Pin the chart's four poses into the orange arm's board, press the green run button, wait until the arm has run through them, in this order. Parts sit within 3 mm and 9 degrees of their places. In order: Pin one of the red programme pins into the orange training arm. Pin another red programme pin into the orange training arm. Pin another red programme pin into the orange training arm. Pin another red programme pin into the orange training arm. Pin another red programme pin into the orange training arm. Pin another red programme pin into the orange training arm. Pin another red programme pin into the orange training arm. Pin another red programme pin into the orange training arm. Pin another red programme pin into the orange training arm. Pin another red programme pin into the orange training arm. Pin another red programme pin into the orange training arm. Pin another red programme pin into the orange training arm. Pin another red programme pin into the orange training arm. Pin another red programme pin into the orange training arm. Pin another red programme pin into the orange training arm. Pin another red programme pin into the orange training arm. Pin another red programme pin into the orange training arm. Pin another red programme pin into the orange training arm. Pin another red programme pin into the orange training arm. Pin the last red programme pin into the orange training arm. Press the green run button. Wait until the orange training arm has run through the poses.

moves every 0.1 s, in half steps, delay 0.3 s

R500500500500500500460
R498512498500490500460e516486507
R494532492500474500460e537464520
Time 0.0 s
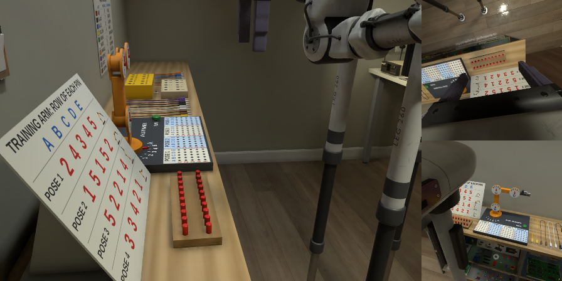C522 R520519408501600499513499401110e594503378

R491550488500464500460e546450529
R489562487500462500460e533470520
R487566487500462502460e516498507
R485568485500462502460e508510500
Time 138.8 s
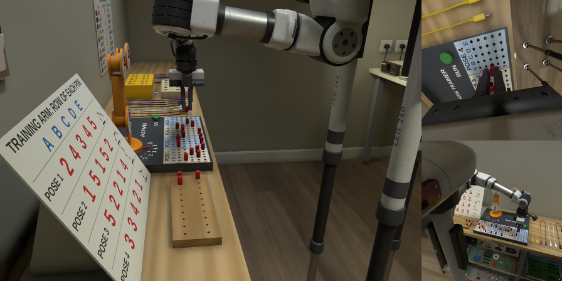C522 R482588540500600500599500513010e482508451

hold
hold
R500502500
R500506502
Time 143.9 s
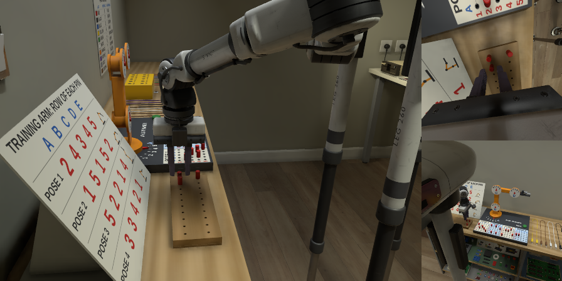C522 R485596436500600500599500513024e546502379

hold
hold
R500500500500500500476
hold
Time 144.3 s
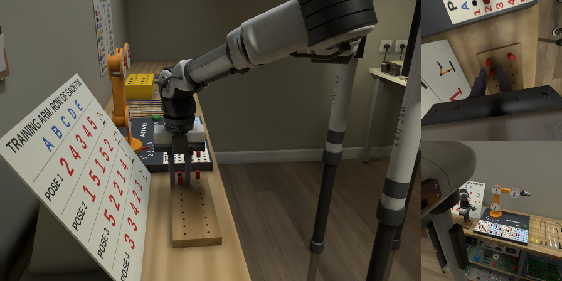C522 R485600437500600500599500513024e545504379

hold
hold
hold
hold
hold
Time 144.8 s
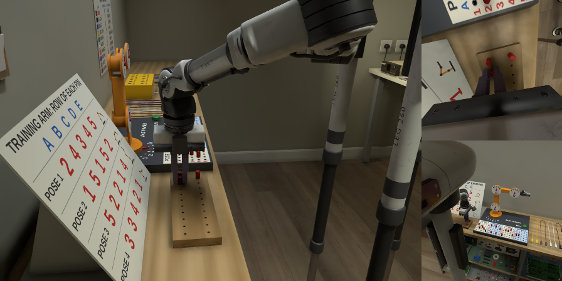C522 R485600437500600500599500513010e545504379

hold
R500476500
R500450502
R499436516
R500438536
R500462568
R499486592
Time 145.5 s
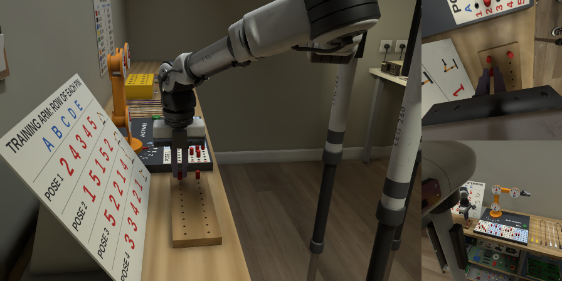C522 R485595437500600500599500513010e546501379

R500500602
R500500604
R502500604
R502500604
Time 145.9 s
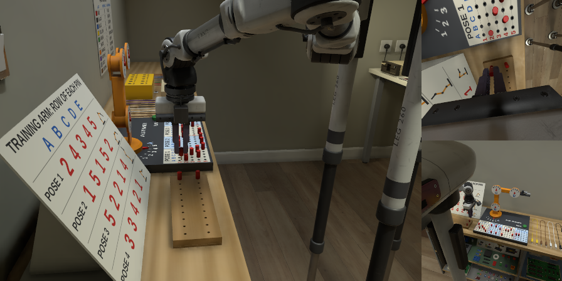C522 R485586450500600500599500513010e538496383

R500500604
R500500604
R502500604
R500500602
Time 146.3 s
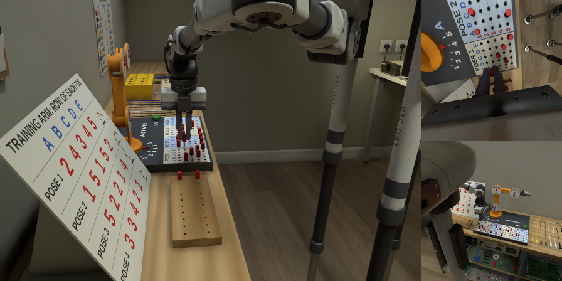C522 R485586472500600500599500513010e519497394

R500500602
R500500602
R500502604
R500502604
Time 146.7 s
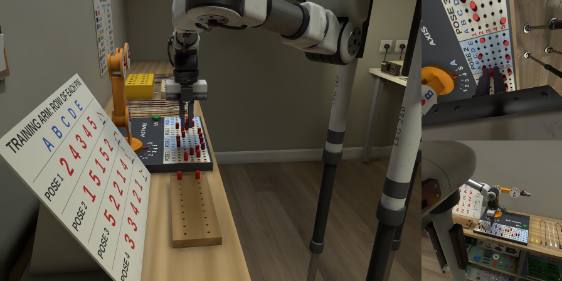C522 R485586494500600500599500513010e502499410

R500500602
R502500602500500500500
R502500602
R500502598
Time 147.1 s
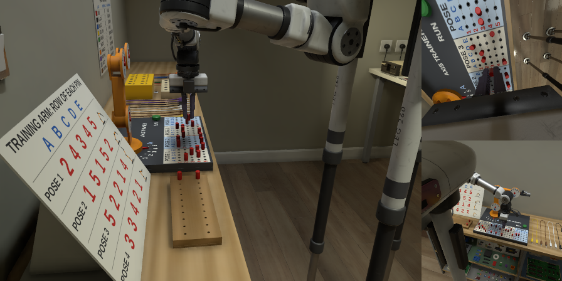C522 R485586516500600500599500513010e490501429

R499508580
R501516558
R500528532
R499536512
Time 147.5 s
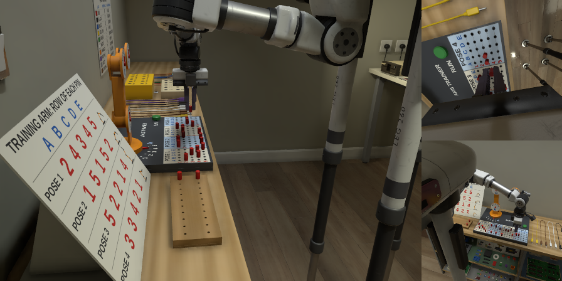C522 R485586538500600499599500513010e483504450

R500526502
hold
hold
R500500500
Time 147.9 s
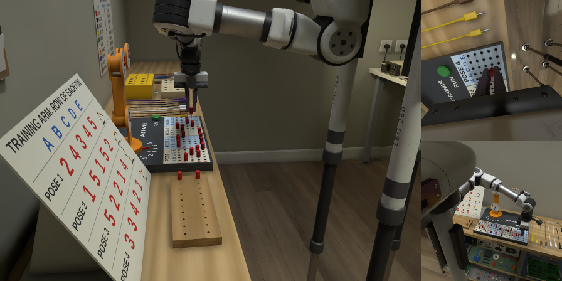C522 R485592546500600500599500514010e482508459

hold
R500504500
R500506502
R500510502
R500514500
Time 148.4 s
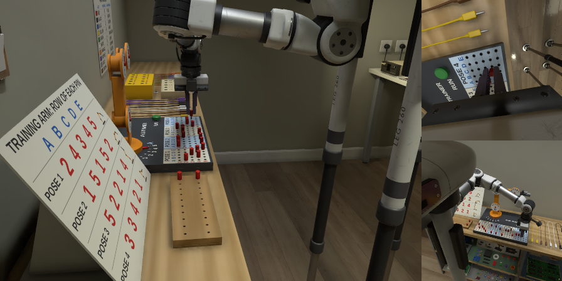C522 R485593547500600500599500513010e482509459

R502520500
R502522500
R500514500
hold
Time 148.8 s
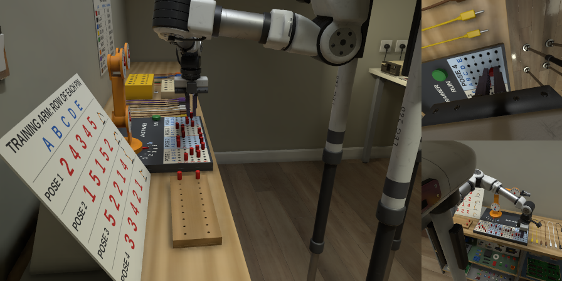C522 R485596547500600500599500513010e481510460

hold
R500504500500500500514
hold
hold
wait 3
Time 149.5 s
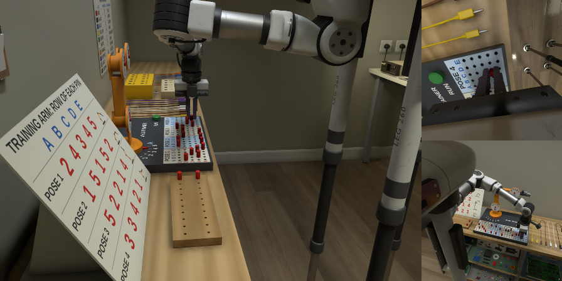C522 R485598547500600500599500513010e481512460

R500486500
R500466500
R499460486
R502470464
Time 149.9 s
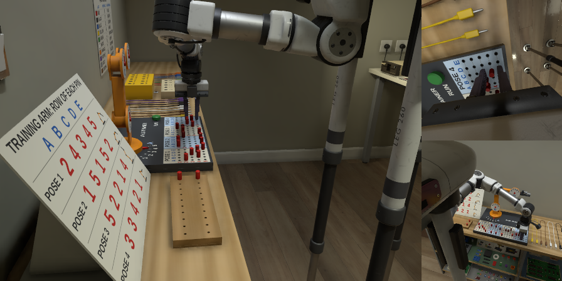C522 R485598547500600500599500513024e481512460

R506484438
R509494413
R510498399
R510500395
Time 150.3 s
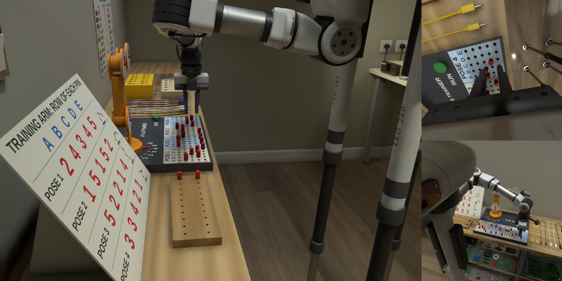C522 R486591542500600500599500513024e482508456

R510500397500500498500
R508500397
R508500397
R510500397
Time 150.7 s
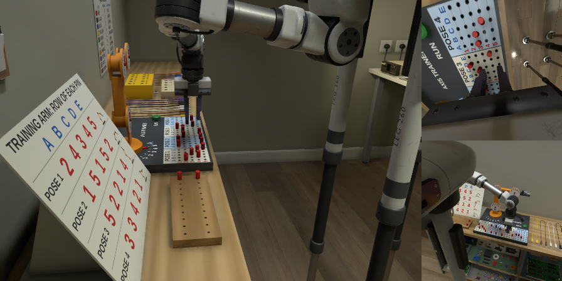C522 R488591520499600500599500513024e487504437

R510500397
R510500395
R510500395500500500500
R508500397
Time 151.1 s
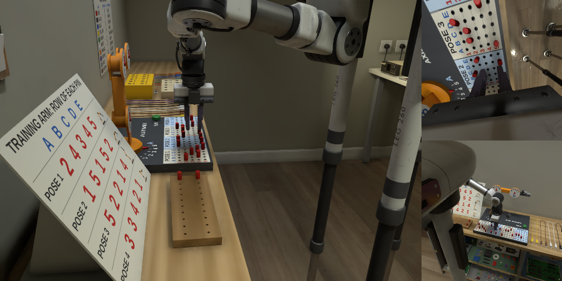C522 R490591498500600500599500513024e497500416

R508500397e590492425
R510500397
R510500397
R510500397e601492448
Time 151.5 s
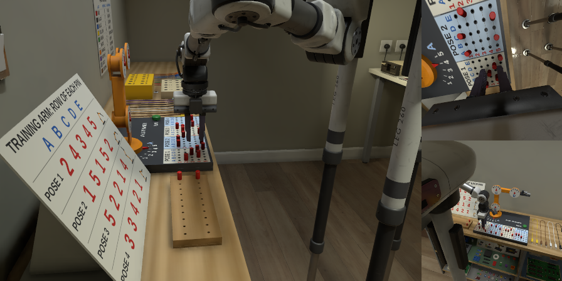C522 R492591476500600500599500513024e514497398

R508502405e597522448
R505506420e580534459
R503514444
R502522472
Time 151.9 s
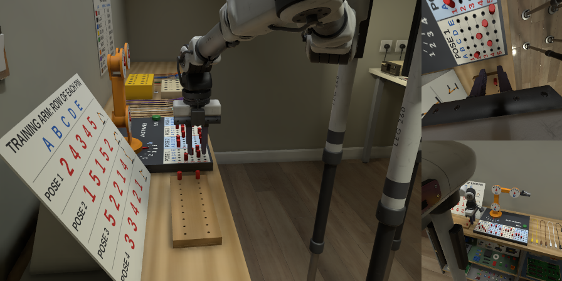C522 R494591454500600500599500513024e535496384

R502520492
hold
R500502500
hold
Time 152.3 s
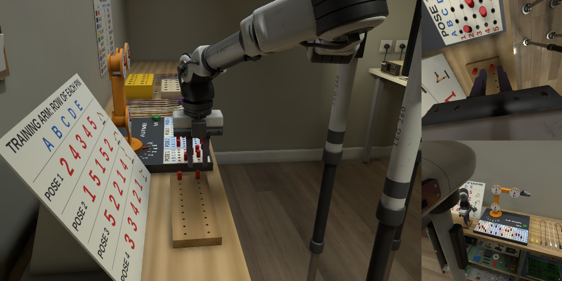C522 R495594444500600501599499513024e548501378

hold
R500514500
R500526500
R500526500
R500516500
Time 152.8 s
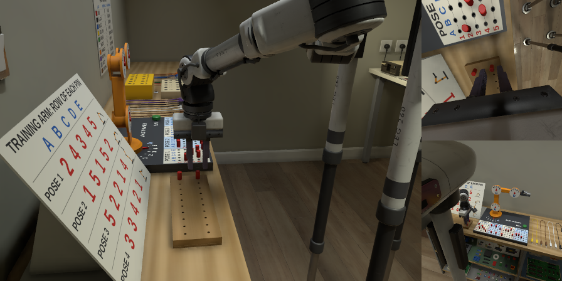C522 R495595444500600500599500513024e547501378

R500508498
hold
R500500500
R500500500500500500476
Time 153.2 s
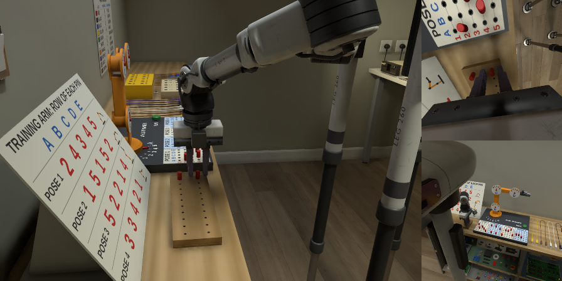C522 R495600444501600500599499513024e546504378

hold
hold
hold
hold
hold
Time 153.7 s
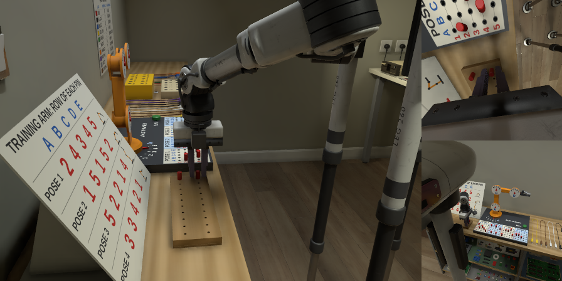C522 R495600444500600500599500513011e546504378

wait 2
R500476500
R500450504
R497436516
R494438536
R488462571500500500500
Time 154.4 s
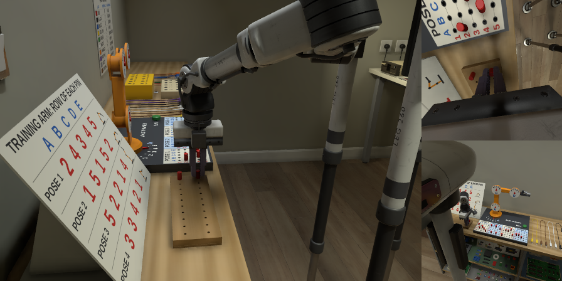C522 R495598444500600500599500513010e546503378

R482488597
R480500611
R481500613
R483500613
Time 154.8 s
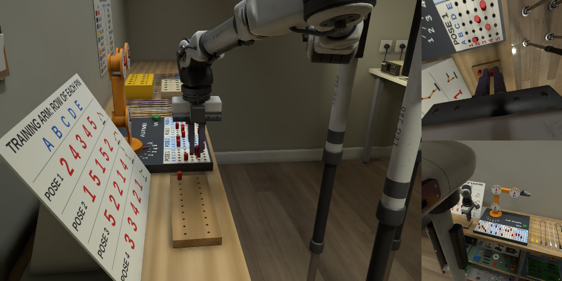C522 R494586452500600500599500513010e542497381

R480500611
R480502611
R480502611
R480500611
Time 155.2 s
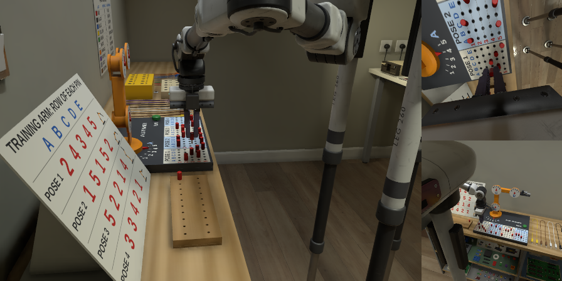C522 R489586476500600500599500513010e517499395

R480500611
R480500611
R480500611
R480500611
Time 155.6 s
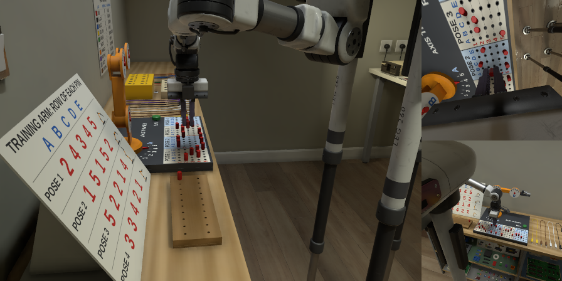C522 R485586500500600500599500513010e498501414

R480502609
R480502609
R480502607
R485506587
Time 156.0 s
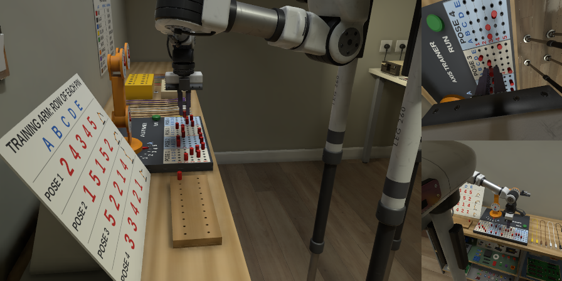C522 R481586524500600500599500513010e487504436

R489516559
R494528530
R497536512
R498526502500500500500
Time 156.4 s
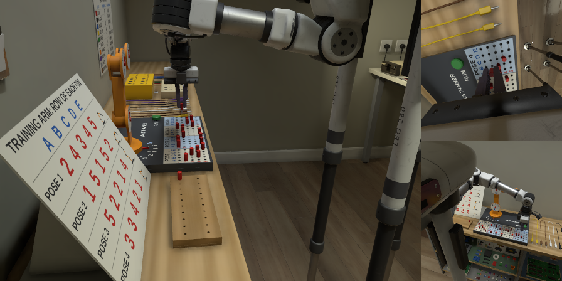C522 R477587546501600500599499513010e482508457

R498510500
hold
hold
R502502500
